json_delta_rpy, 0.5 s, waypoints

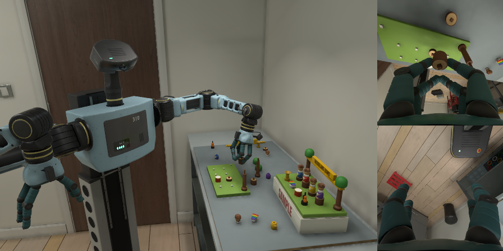R 280 -369 270, 0 0 -100, 0 100 0, 112, tips 19 -66 131, 19 66 131, -19 66 131, -19 -66 131. L 383 381 144, -14 -26 -96, 87 -49 0, 22, tips 18 18 131, 19 -20 131, -19 -7 127, -19 5 127. Base. Camera 926 -560 652, -63 71 -30, 76 65 -5

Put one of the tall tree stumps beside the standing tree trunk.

{"right": {"position": {"x": 0.0, "y": -0.5, "z": -0.1}, "rotation": {"roll": 0.1, "pitch": -0.1, "yaw": 0.0}, "thumb": {"thumb_x": 0.0, "thumb_y": 0.1, "thumb_z": 0.0}, "index": {"index_x": 0.0, "index_y": -0.1, "index_z": 0.1}, "middle": {"middle_x": 0.0, "middle_y": -0.1, "middle_z": 0.0}, "ring": {"ring_x": 0.0, "ring_y": 0.1, "ring_z": 0.0}}, "left": {"position": {"x": -13.3, "y": -62.7, "z": -69.0}, "rotation": {"roll": -0.7, "pitch": 0.6, "yaw": -36.3}, "grip": 0.07, "thumb": {"thumb_x": 0.1, "thumb_y": -13.9, "thumb_z": -5.0}, "index": {"index_x": 0.0, "index_y": 23.5, "index_z": -10.0}, "middle": {"middle_x": 0.0, "middle_y": 8.3, "middle_z": -4.0}, "ring": {"ring_x": 0.0, "ring_y": -8.5, "ring_z": -4.1}}}
